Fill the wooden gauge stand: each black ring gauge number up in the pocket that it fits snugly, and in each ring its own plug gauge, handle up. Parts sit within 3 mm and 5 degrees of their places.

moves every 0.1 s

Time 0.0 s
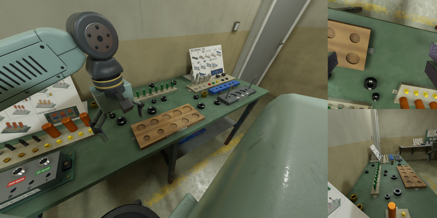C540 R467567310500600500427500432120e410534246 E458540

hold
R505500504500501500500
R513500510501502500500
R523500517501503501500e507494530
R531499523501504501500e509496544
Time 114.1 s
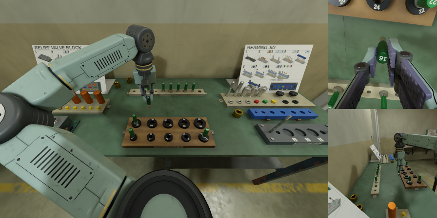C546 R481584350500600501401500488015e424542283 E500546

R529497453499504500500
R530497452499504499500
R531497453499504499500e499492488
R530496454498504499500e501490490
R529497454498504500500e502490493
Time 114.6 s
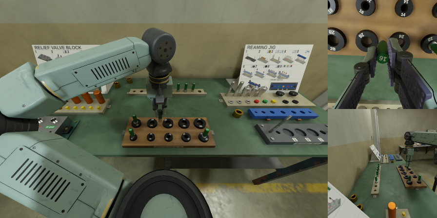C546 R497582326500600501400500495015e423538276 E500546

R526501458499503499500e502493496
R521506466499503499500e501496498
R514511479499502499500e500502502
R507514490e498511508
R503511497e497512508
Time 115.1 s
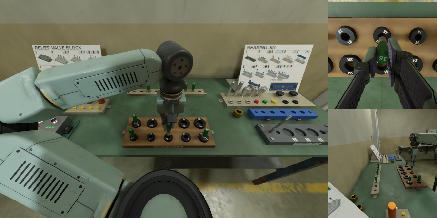C546 R504587314500600500400500499015e424538276 E500546

hold
hold
hold
R500504500
R500507500
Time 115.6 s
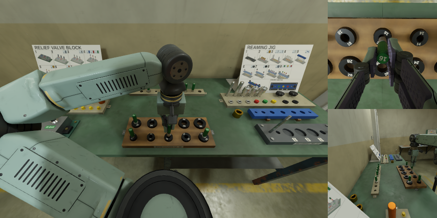C546 R505588314500600500400500498015e423539277 E500546

R500509500
R500509500
R500511500
R500512500
R500512500
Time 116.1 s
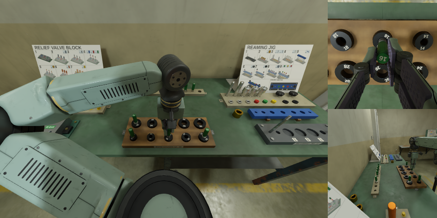C546 R505594314500600500400500499015e422541278 E500546

R500510500
R500506500
R500502500
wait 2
R500501500500501500515
hold
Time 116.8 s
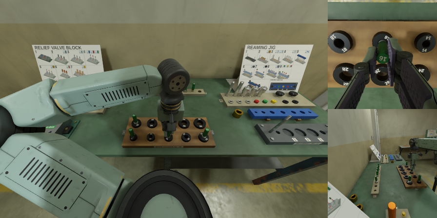C546 R505595314500600500400500499015e422543278 E500546

R500501500500500500500
hold
R500500500
hold
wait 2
R500489500
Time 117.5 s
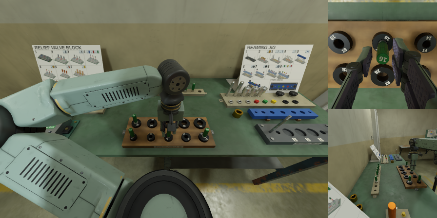C546 R505596314500600500400500499030e422543278 E500546

R500477502
R503470512e508486504
R505473525e513484513
R509485540e517491526
R511496552e518509543
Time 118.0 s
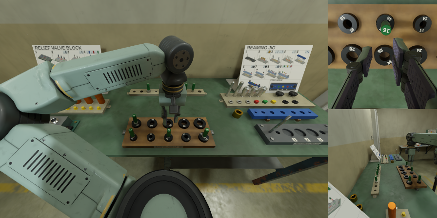C546 R506584324500600500400500499030e427538284 E500546

R512504556e519515546
R512505556e521509539
R512505556e524502533
R512504557
R512505559
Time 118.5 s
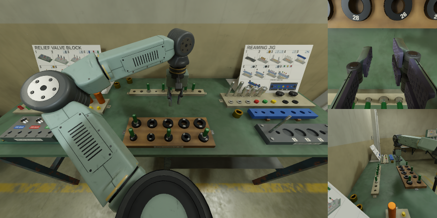C546 R512586352500600499400500499030e438542304 E500546

R512505558
R512505558
R512504557
R513504557
R513504557
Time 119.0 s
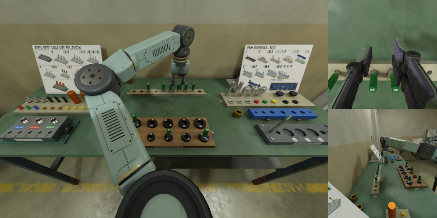C546 R518588381500600499400500499030e455545320 E500546

R511505552
R509505545e537501517
R507503535e531499512
R506502526
R503502514
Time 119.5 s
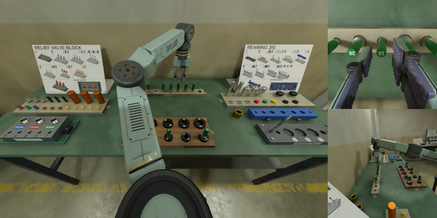C546 R522589402500600499400500499030e473547329 E500546

hold
hold
hold
R500509500
R500517500
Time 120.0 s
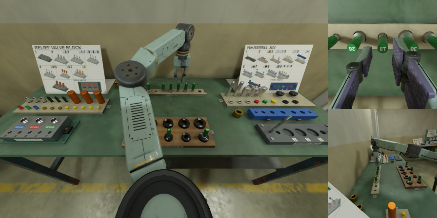C546 R522591404500600500400500499030e473547330 E500546

R499521500
R500517501500500500478
R500511500
R501505500
hold
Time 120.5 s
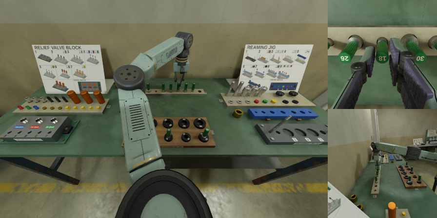C546 R522598404500600500400500499018e471551330 E500546

hold
hold
hold
hold
R500489500
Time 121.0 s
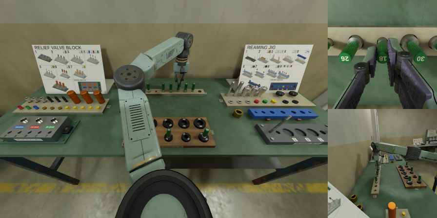C546 R522598404500600500400500499015e471551330 E500546

R500477497
R500471485
R500474469
R500483455
R501491447
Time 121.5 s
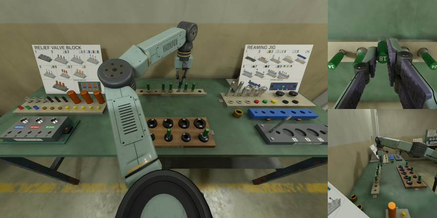C546 R523587390500600501400500499015e465544325 E500546

R501495443
R500496441e469488476
R500496440
R501496441
R501496442e477506486
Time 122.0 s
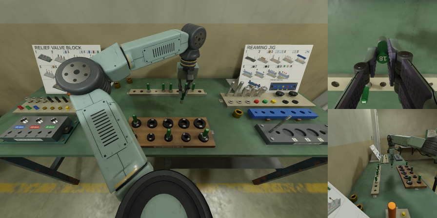C546 R523585360500600502400500499015e449538313 E500546

R501496441e479509488
R500496441e481503485
R500496441e484495482
R501496441e486493481
R501497442e488493483
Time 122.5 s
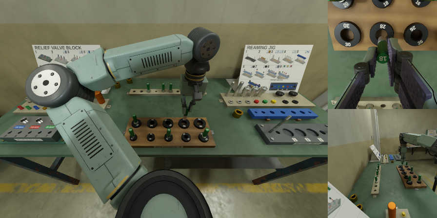C546 R524582330500600501400500499015e440538304 E500546

R501500447e490495485
R500504455e492497489
R500511471
R501515485
R501512495
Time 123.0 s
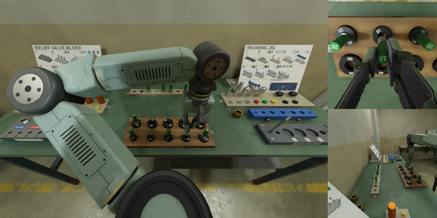C546 R525587314500600500400500499015e437538299 E500546

hold
hold
hold
R500503500
R500507500
R500510500
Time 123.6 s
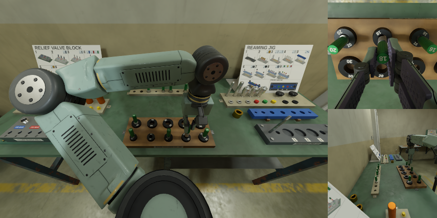C546 R525589314500600500400500499015e436539300 E500546

R500510501
R499511500
R500511500
R500512500
R500510500
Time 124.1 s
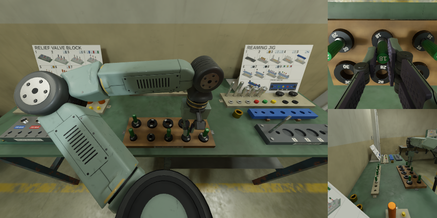C546 R525594314500600500400500499015e436541301 E500546

R500506500
hold
hold
R500501500500500500515
hold
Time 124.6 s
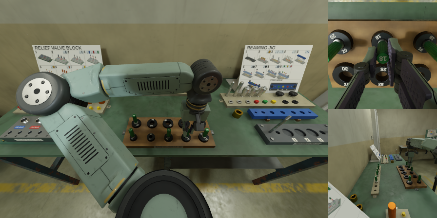C546 R525596314500600500400500499015e436541301 E500546

hold
hold
hold
hold
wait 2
R500489500
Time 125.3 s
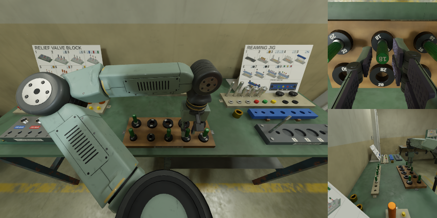C546 R525596314500600500400500499030e436541301 E500546

R500478502
R503471512e507488499
R507473525e512488505
R511484540e518493515
R514497551e521500522
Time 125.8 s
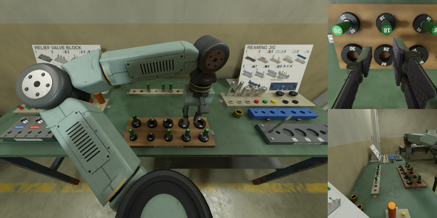C546 R527584324500600500400500499030e440537303 E500546

R515504557e524503525
R515504557e525504524
R515504557e526505524
R516504558e528506524
R516505557e529506523
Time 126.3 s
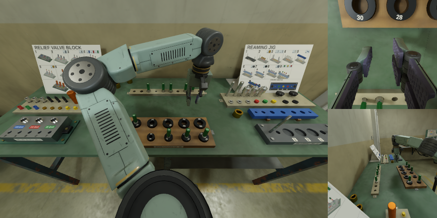C546 R534586353500600499400500499030e453539316 E500546

R515504557
R515505557
R516505558
R516505558
R515504556
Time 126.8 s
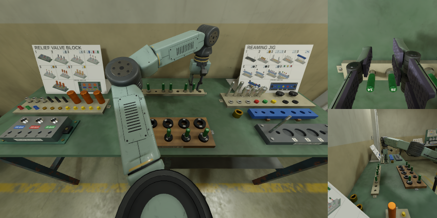C546 R542588382500600499400500499030e472544328 E500546

R514504551
R513504546
R510504535
R507504525
R503502513
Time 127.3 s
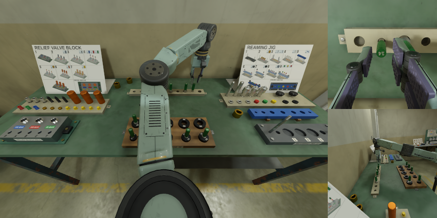C546 R547590402500600499400500499030e492548334 E500546

R501501505
hold
hold
R501509501
R501518501
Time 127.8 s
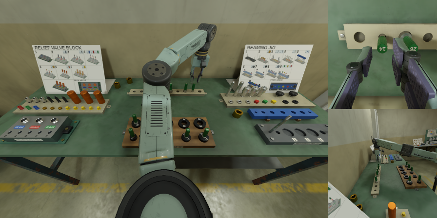C546 R547591404500600500400500499030e493549334 E500546

R500521501
R499517500500500500478
R500510500
R500505500
hold
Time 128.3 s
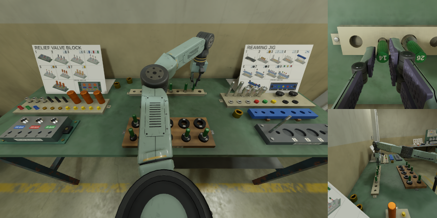C546 R547598404500600500400500499016e491552335 E500546

hold
R500490500500500500492
R499479498500500500492
R492471488
R484474477
